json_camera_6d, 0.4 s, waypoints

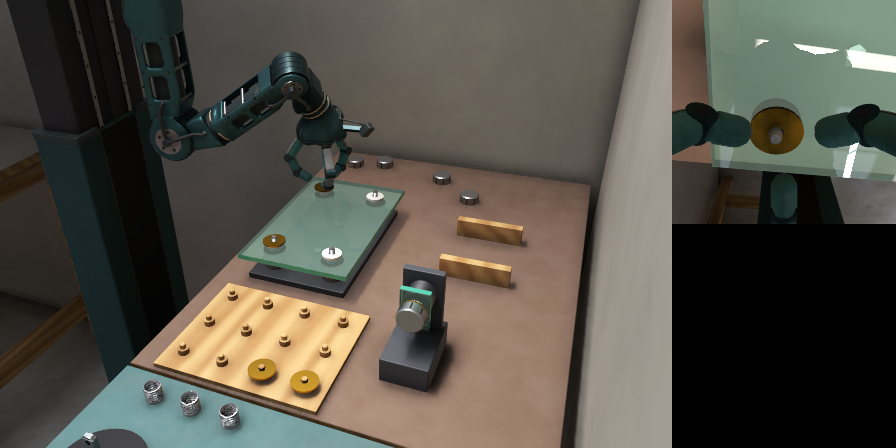R -28 -85 1224, 1 87 49, -71 35 -61, 45, tips 0 -32 138, 27 15 138, -26 15 138. Base. Camera 619, -3 -86 -51
{"arm": {"position": [-0.028, -0.085, 1.224], "rotation": [0.706, 0.343, -0.620, -0.709, 0.354, -0.610], "gripper": 0.045, "thumb": [0.000, -0.032, 0.138], "index": [0.027, 0.015, 0.138], "middle": [-0.026, 0.015, 0.138]}, "base": [0.000, 0.000, 0.000]}

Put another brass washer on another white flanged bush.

{"arm": {"position": [-0.053, -0.018, 1.087], "rotation": [0.386, 0.459, -0.800, -0.922, 0.204, -0.328], "gripper": 0.053, "thumb": [0.000, -0.034, 0.139], "index": [0.030, 0.018, 0.139], "middle": [-0.030, 0.017, 0.140]}, "base": [0.000, 0.000, 0.000]}
